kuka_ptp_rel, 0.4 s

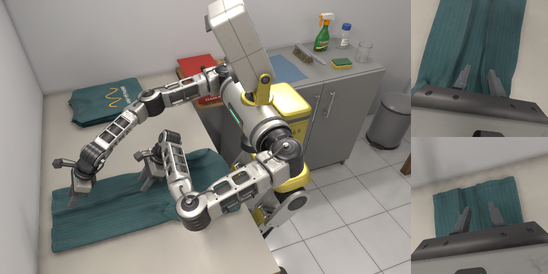R joints 82 3 -85 46 -123 64 48, 684 -41 850, 54 0 -84, 0 -100 0, 39. L joints 77 10 -90 106 -136 94 94, 441 -32 841, 54 0 -84, 0 -100 0, 39. Torso joints 330. Base. Camera 472 742 1748, -24 -69 -68, -94 33 -1

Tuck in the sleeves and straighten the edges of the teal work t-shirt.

R: PTP_REL {A1 3.47, A2 14.76, A3 2.49, A4 22.21, A5 5.02, A6 11.55, A7 3.19}
R: GRIP(45.7)
L: PTP_REL {A1 3.09, A2 6.15, A3 6.11, A4 6.95, A5 8.97, A6 4.34, A7 -2.41}
L: GRIP(42.5)
